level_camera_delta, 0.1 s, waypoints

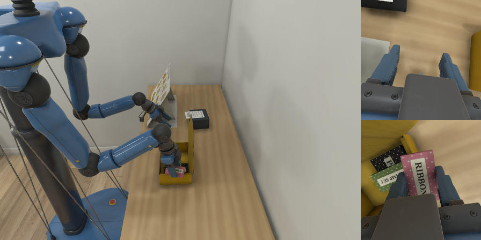R -19 792 725, 23 97 3, -21 8 -98, 49. L -65 805 1105, 70 72 2, 3 0 -100, 69. Base. Camera 903, 0 58 81, 100 0 0

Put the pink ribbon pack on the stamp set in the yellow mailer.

R500508574491476496497 L501500500500501501500 B500500500
